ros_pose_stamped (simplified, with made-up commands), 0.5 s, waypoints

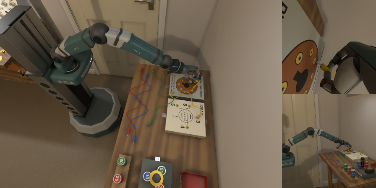R 887 -29 864, 61 -54 -57, 70 71 8, 0, tips 18 35 105, 19 54 108, 7 44 63. Base. Camera 675 -560 1556, -13 50 -85, 98 17 -5
pose: {position: {x: 0.8865, y: -0.0288, z: 0.8643}, orientation: {x: 0.354, y: 0.813, z: -0.142, w: 0.440}}
gripper: {position: 0.0000}
thumb: {thumb_x: 0.0182, thumb_y: 0.0354, thumb_z: 0.1053}
index: {index_x: 0.0187, index_y: 0.0545, index_z: 0.1085}
middle: {middle_x: 0.0069, middle_y: 0.0439, middle_z: 0.0630}
base: {forward: 0.0000, left: 0.0000, turn_left: 0.000}

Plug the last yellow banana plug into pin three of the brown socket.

pose: {position: {x: 0.8849, y: -0.0298, z: 0.8569}, orientation: {x: 0.354, y: 0.813, z: -0.142, w: 0.440}}
thumb: {thumb_x: 0.0208, thumb_y: 0.0543, thumb_z: 0.0933}
index: {index_x: 0.0238, index_y: 0.0341, index_z: 0.0934}
middle: {middle_x: 0.0068, middle_y: 0.0439, middle_z: 0.0637}
base: {forward: -0.0001, left: 0.0000, turn_left: 0.000}
